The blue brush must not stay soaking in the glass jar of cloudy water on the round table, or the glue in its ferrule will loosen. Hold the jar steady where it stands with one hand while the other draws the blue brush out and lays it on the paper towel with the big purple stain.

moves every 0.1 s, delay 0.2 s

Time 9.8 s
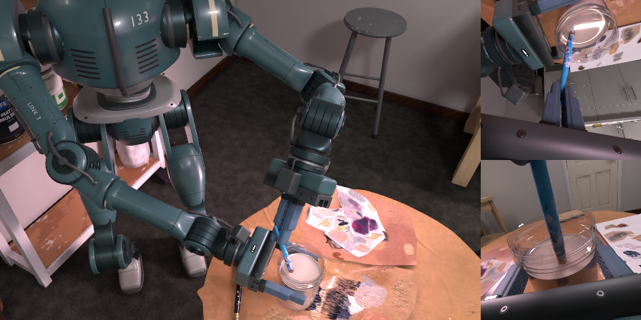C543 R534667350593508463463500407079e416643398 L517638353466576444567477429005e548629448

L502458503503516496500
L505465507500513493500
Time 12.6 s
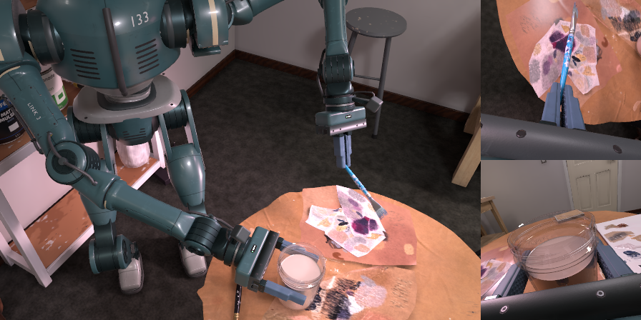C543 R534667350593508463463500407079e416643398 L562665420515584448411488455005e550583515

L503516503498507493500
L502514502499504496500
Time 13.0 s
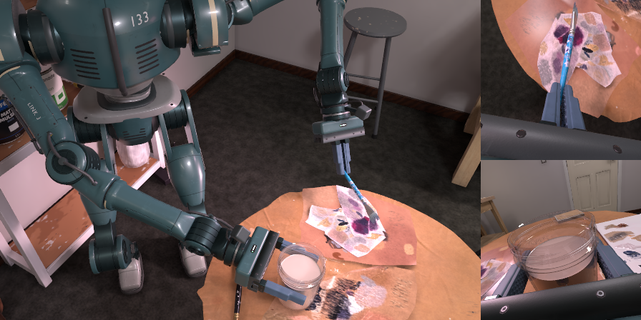C543 R534667350593508463463500407079e416643398 L564673423518580443405498468005e551585515

L500500499500500499500
hold
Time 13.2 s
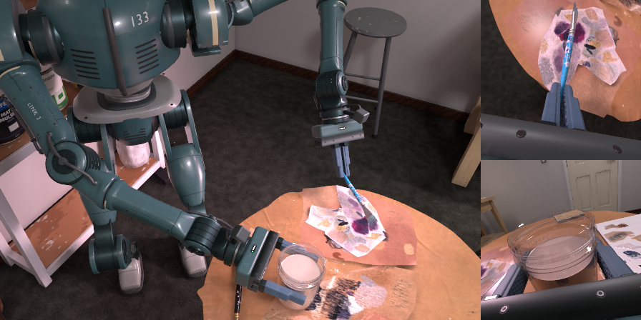C543 R534667350593508463463500407079e416643398 L564674423518580443405499468005e551585515

hold
L502506501
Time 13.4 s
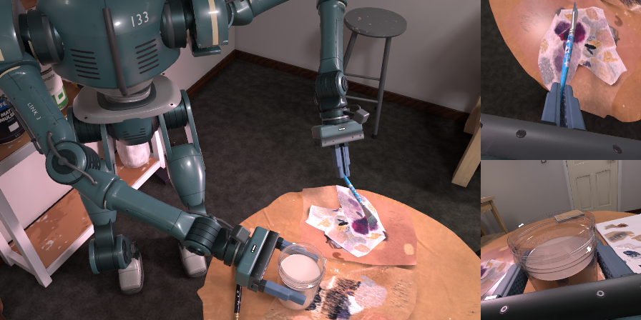C543 R534667350593508463463500407079e416643398 L564674423519580443405500469005e551586515

L503512501
L503515501
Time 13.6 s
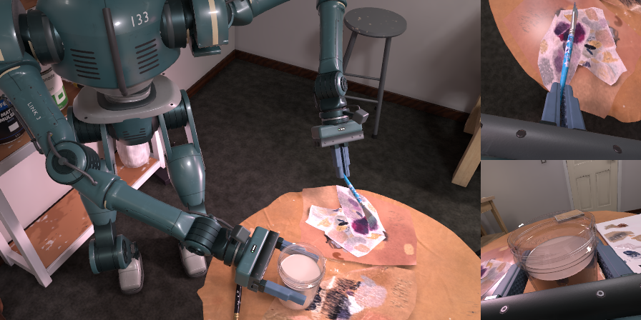C543 R534667350593508463463500407079e416643398 L564675423519580443405500469005e551586514

L502513500
L501510500
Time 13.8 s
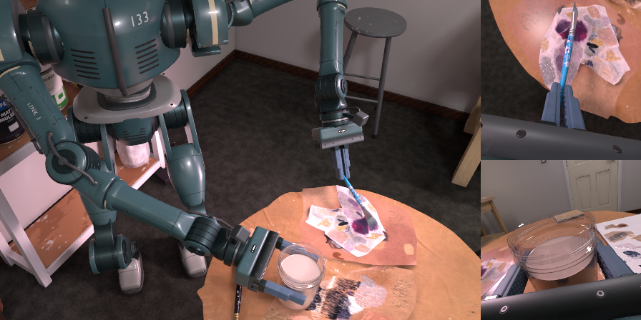C543 R534667350593508463463500407079e416643398 L565678424519580443405500469005e552588514

L500507500
hold
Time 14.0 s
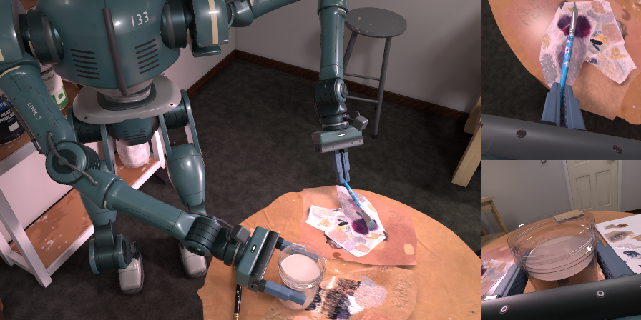C543 R534667350593509463463500407079e416643398 L565680424519580443405500468005e553589513

hold
hold
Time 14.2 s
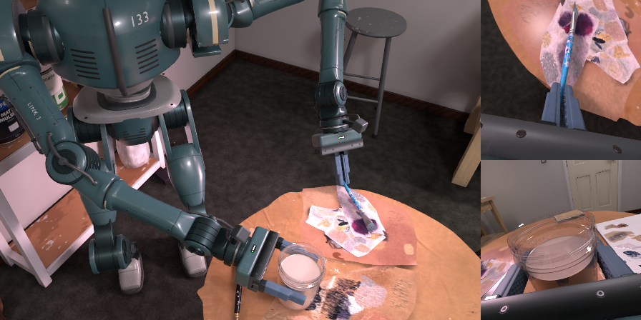C543 R534667350593508463463500407079e416643398 L565681423519580443405500469005e553590513

R500501499500500500531 L500500500500500500513
hold
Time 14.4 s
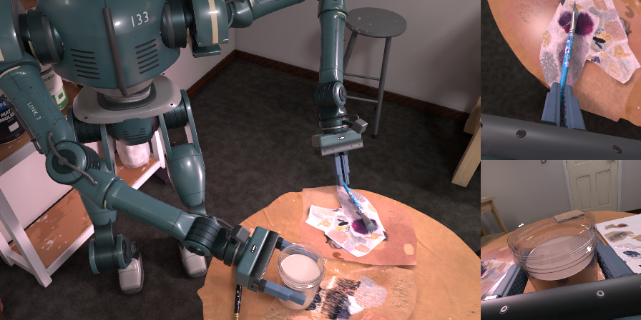C543 R534667350593508463463500407079e416643398 L565681423519580443405500468005e553590513

hold
R500500501
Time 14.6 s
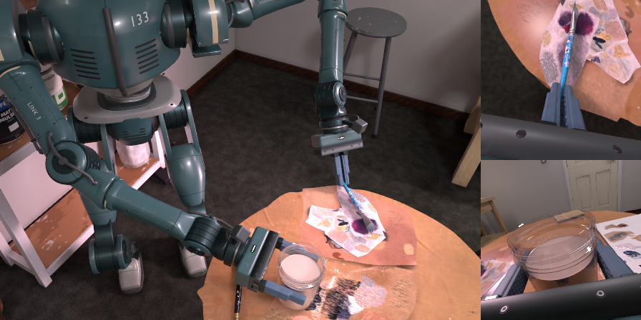C543 R534667350593508463463500407086e417642398 L565681423519579442405500468011e553590513

hold
hold
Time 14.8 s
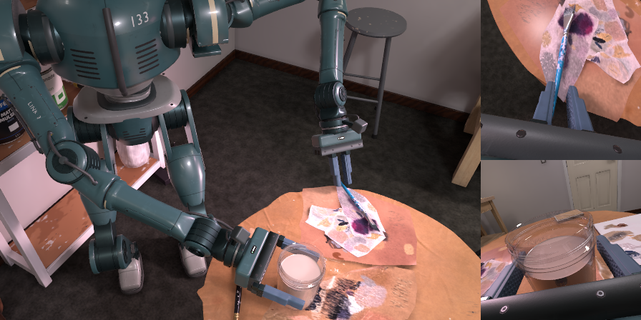C543 R534667350593508463463500407104e416642398 L565681423519580442405500469018e553590513

R498500502 L500497500
R491500507501500501500 L500488501
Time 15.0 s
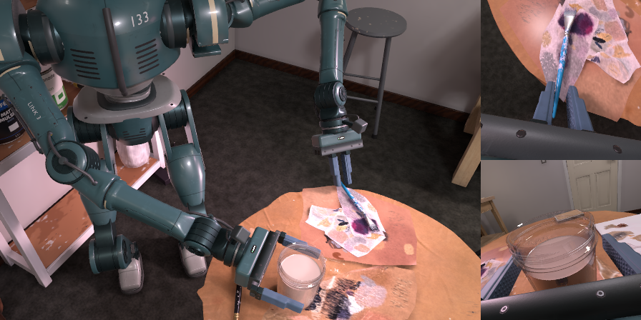C543 R534667350593508463463500407110e416643398 L565681423519580442405500468018e553590513

R483498512 L499478503500500500513
R473495512e477548535 L498471507
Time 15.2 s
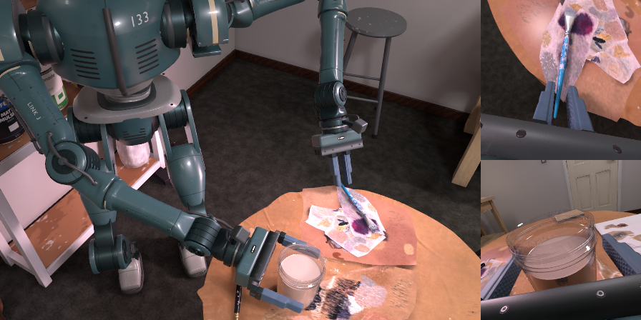C543 R534667350593509463463500407110e414647400 L565681424519580443405500468018e552589513

R467494510e476539532 L498467510500500500540
R464491511499500499500e475533529 L496464515500500500540
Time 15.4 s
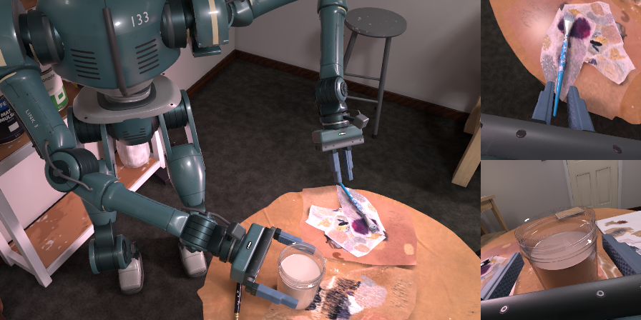C543 R530666353593510464463501407110e410657408 L565675424519580443405500468028e550584515

R463489515e473529528 L494464521500500500540e474457512
R462485516e471523522 L493470522500500500540e473458509
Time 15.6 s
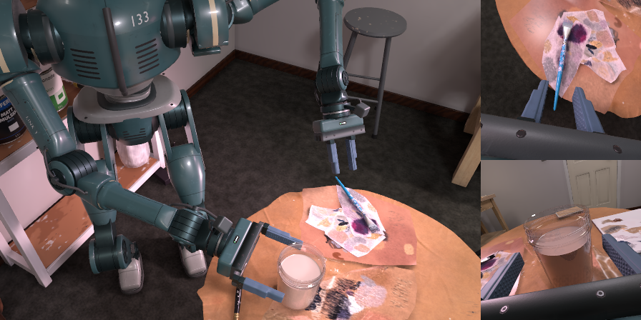C543 R522665355592510463463500407110e404664414 L564668427519580443405500468044e546576518

R464482515e471517517 L494479518500500501533e477465502
R471483513500500500500e477513513 L497489511e486477498
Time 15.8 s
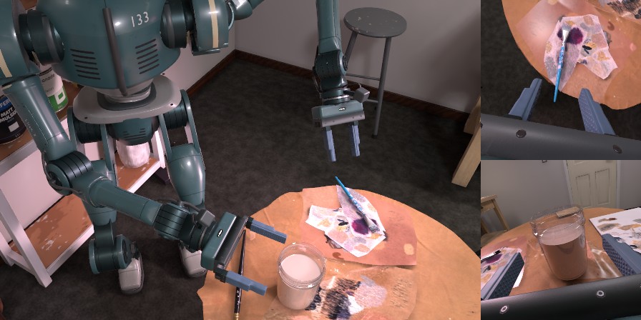C543 R514663358593509463463500407110e398670419 L563661432519580443405500468062e540567520

R479486510 L499496504500500500500e494490498
R489491506
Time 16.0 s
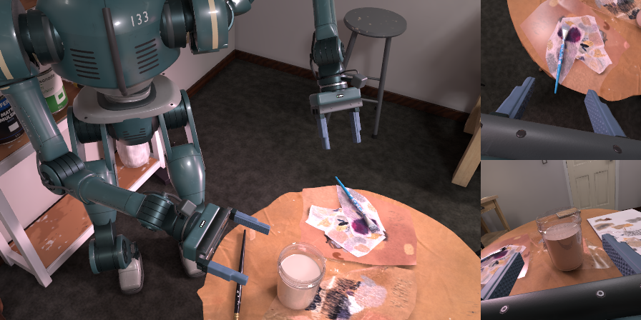C543 R505659361592509463463500407110e393673422 L561656435519580443405499468084e537561519

hold
hold
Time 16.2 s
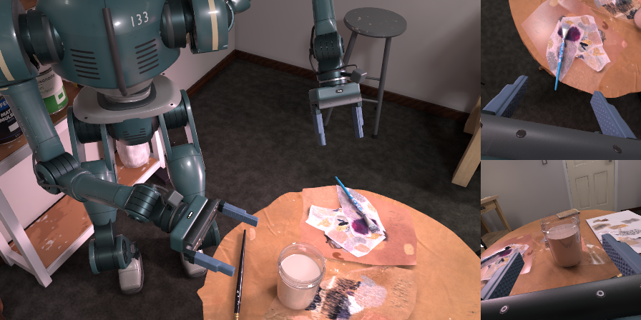C543 R502657363592509463463500407110e391674424 L561656435519580443405500468090e537561519

hold
hold
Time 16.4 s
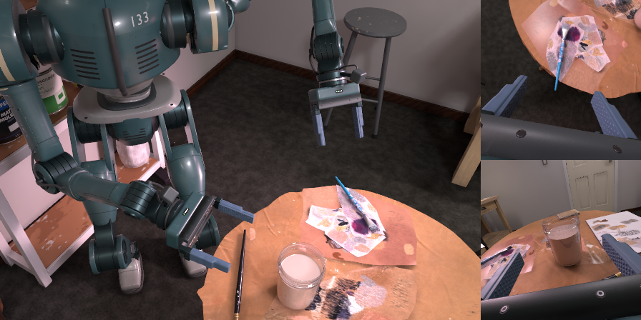C543 R502656363592509463463500407110e391674424 L561656435519580443405500468090e537561519

hold
hold
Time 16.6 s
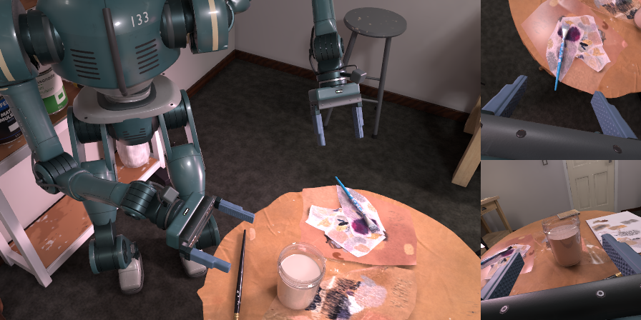C543 R502656363592509463463500407110e391674424 L561656435519580443405500468090e537561519

hold
hold
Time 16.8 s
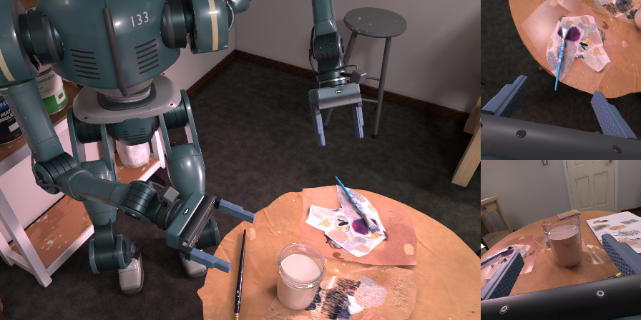C543 R502656363592509463463500407110e391674423 L561656435519580443405500468090e537561519

hold
hold
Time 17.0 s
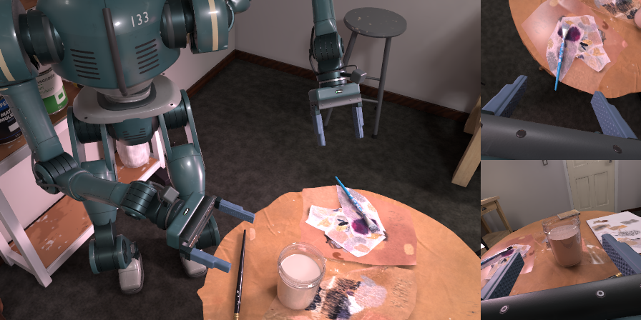C543 R502656363592509463463500407110e391674423 L561656435519580443405500468090e537561519

hold
hold
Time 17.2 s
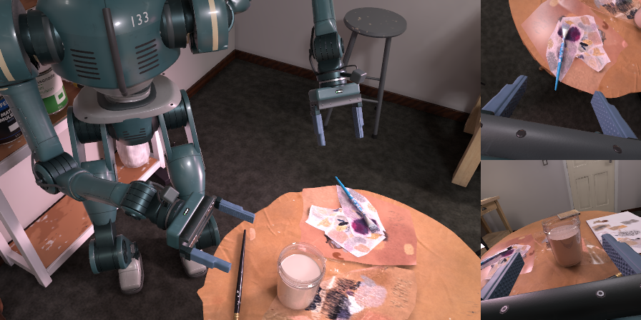C543 R502656363592509463463500407110e391674423 L561656435519580443405500468090e537561519

hold
hold
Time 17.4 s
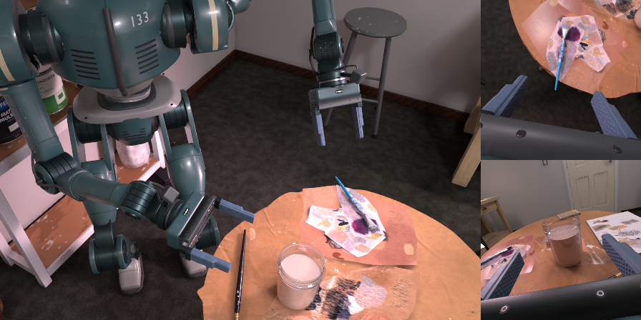C543 R502656363592509463463500407110e391674423 L561656435519580443405500468090e537561519

hold
hold
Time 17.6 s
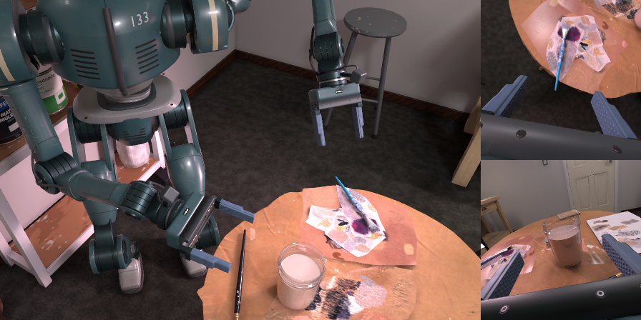C543 R502656363592509463463500407110e391674423 L561656435519580443405500468090e537561519

hold
hold
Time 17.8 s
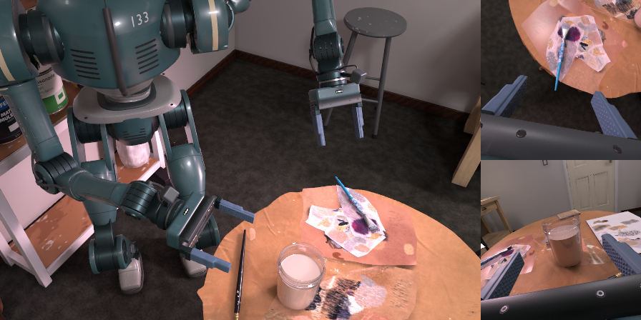C543 R502656363592509463463500407110e391674423 L561656435519580443405500468090e537561519

done
